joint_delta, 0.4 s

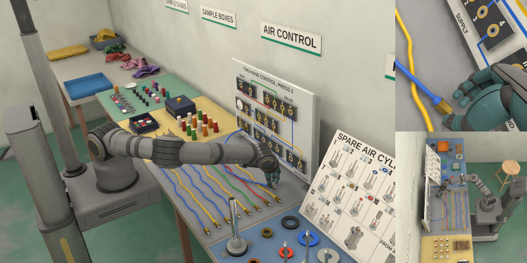R joints 67 82 64 73 -43 39 -51, 563 -185 27, 0 0 -100, 84 55 0, 22, tips 13 22 104, 18 59 105, 4 55 105. Torso joints 580. Base. Camera -79 -1129 881, 33 82 -48, 89 -43 -12

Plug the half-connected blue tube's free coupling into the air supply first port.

R514471527518494526525501t500500501i500499500m500501500 B500500500
